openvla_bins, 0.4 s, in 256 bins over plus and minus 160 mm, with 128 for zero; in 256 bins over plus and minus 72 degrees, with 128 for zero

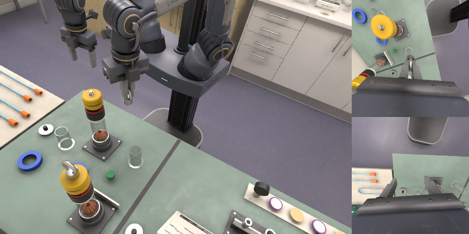R -346 -213 829, -12 65 75, 92 35 -16, 74. L -139 -69 638, -12 66 75, 81 -37 46, 9. Camera 762, 12 -66 -74

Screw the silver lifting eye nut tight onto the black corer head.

128 128 128 128 128 128 171 70 95 107 132 106 102 0
